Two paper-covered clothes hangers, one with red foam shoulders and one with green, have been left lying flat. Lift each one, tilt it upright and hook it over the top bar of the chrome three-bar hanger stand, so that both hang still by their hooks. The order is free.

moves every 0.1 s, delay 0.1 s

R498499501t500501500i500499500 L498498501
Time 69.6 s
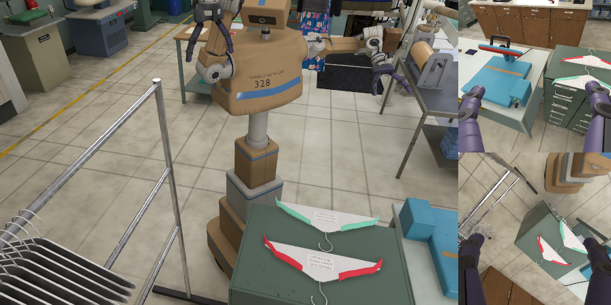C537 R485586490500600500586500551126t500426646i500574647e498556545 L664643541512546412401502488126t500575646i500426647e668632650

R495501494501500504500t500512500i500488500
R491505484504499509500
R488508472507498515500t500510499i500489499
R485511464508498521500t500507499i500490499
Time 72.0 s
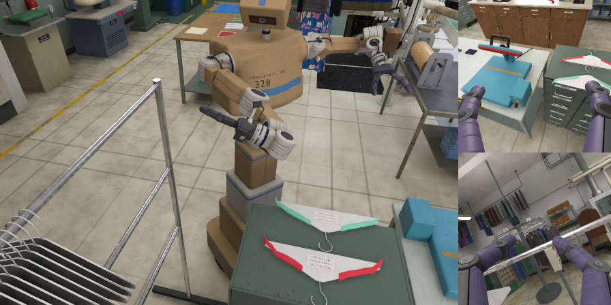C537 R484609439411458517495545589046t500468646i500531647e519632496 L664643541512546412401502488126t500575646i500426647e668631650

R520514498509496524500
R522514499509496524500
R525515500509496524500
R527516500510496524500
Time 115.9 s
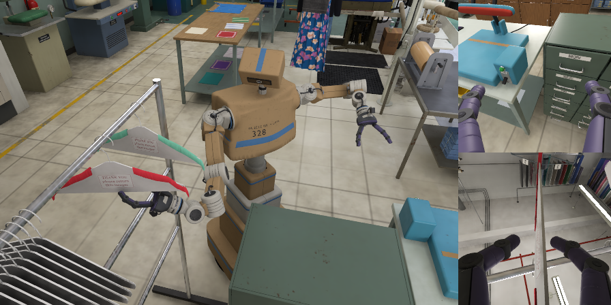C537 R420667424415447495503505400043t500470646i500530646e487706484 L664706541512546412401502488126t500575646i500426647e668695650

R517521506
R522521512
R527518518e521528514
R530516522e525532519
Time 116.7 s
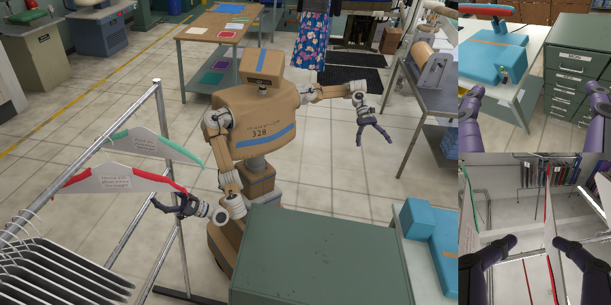C537 R441683435415448494504505400045t500469646i500531646e502726496 L664706541512546412401502488126t500575646i500426647e668695650

R519510516
R510505509
R502501504
hold
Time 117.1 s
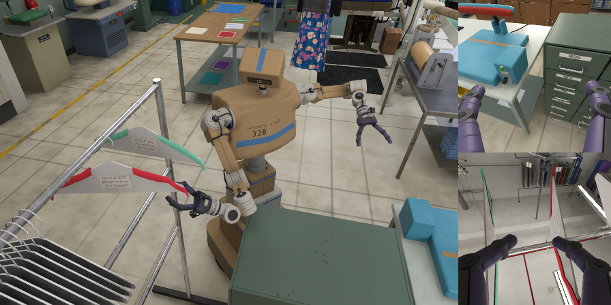C537 R450688441415447494504505400045t500469646i500531646e508731502 L664706541512546412401502488126t500575646i500426647e668695650

hold
hold
hold
R499499500
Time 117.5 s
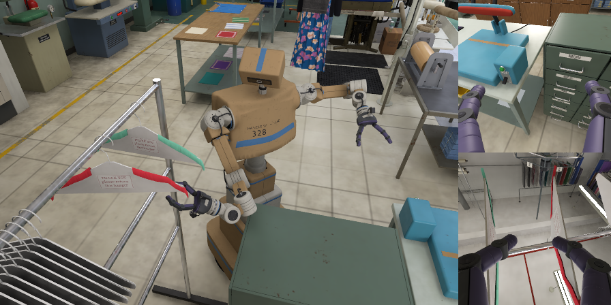C537 R450688442415447495503505400045t500469646i500531646e508731502 L664706541512546412401502488126t500575646i500426647e668695650

hold
hold
R498499501
hold
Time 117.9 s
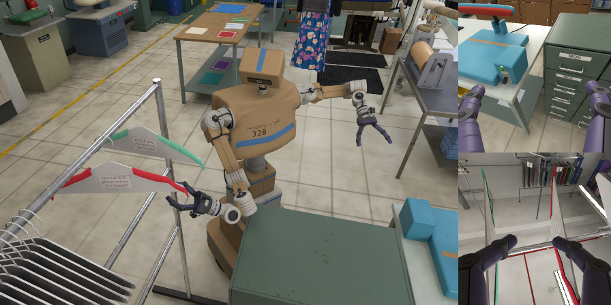C537 R450688441415447495503505400045t500469646i500531646e508730502 L664706541512546412401502488126t500575646i500426647e668695650

hold
hold
hold
hold
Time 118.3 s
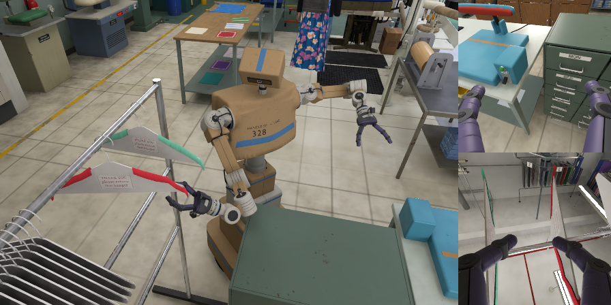C537 R450688441415447495503505400045t500469646i500531646e508730502 L664706541512546412401502488126t500575646i500426647e668695650

hold
hold
hold
hold
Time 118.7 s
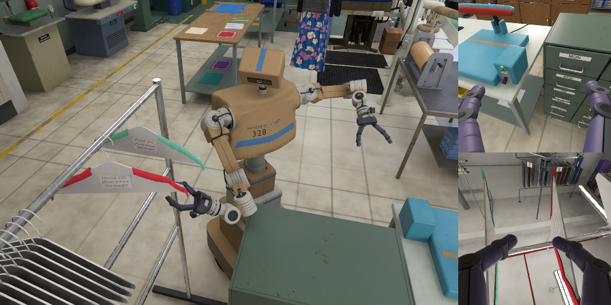C537 R450688441415447495503505400045t500469646i500531646e508730502 L664706541512546412401502488126t500575646i500426647e668695650

done
